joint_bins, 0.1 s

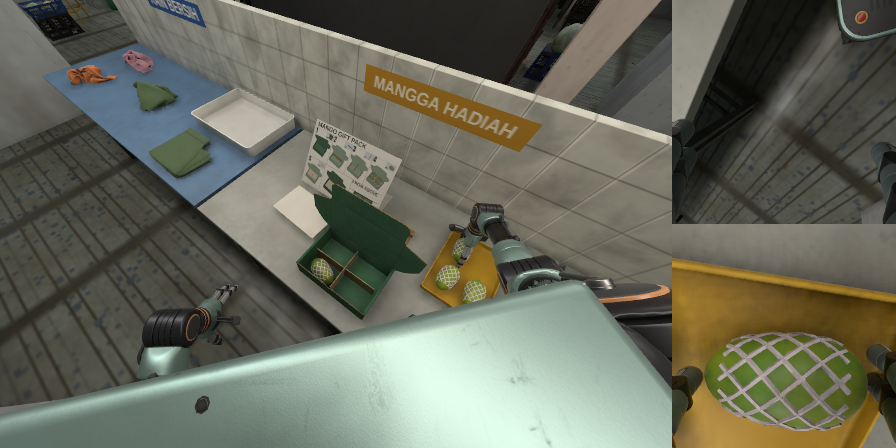R joints 16 35 43 29 -69 15, 392 -593 33, -9 -11 -99, 78 -62 0, 122, tips 0 -70 145, 12 68 146, -12 69 147. L joints -34 15 132 10 -81 -7, 306 272 168, 29 0 -96, -91 30 -28, 126, tips 0 75 145, 12 -74 147, -12 -74 147. Torso joints 926. Base. Head -12 58. Camera 119 -16 853, 52 -11 -85, -21 -98 0

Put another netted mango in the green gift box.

128 128 128 128 128 128 196 128 131 128 128 125 128 128 125 128 128 128 128 128 128 128 255 128 128 128 128 128 128 128 128 128 128 128 128 128 128 128
